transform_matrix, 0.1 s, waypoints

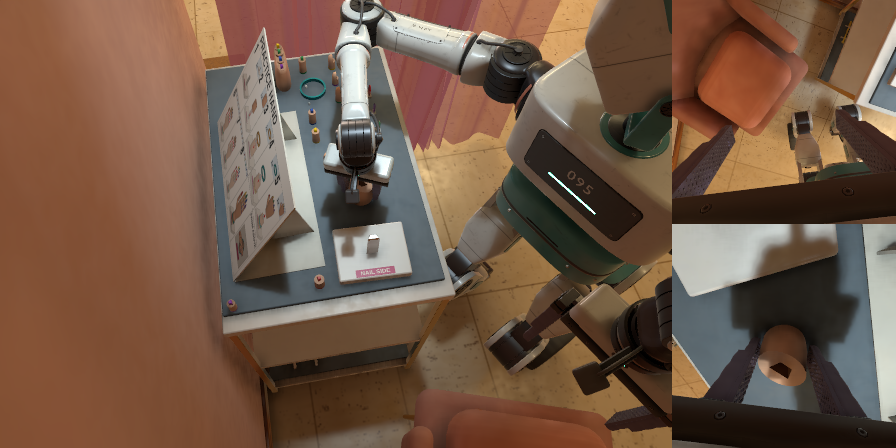R 333 -321 793, -17 -12 -98, 61 -80 0, 59. L 395 194 1076, 0 0 -100, 0 -100 0, 128. Base. Camera 709 115 1742, -26 -37 -89, -80 60 -1
right matrix: 0.778 0.605 -0.167 0.333 0.593 -0.796 -0.121 -0.321 -0.206 -0.005 -0.979 0.793; gripper: 0.059
left matrix: 1.000 0.001 0.000 0.395 0.001 -1.000 0.000 0.194 0.000 0.000 -1.000 1.076; gripper: 0.128
base: 0.000 0.000 0.000

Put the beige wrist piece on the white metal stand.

right matrix: 0.780 0.605 -0.160 0.332 0.592 -0.796 -0.125 -0.321 -0.203 0.003 -0.979 0.793; gripper: 0.042
left matrix: 1.000 0.001 0.000 0.396 0.001 -1.000 0.000 0.194 0.000 0.000 -1.000 1.076
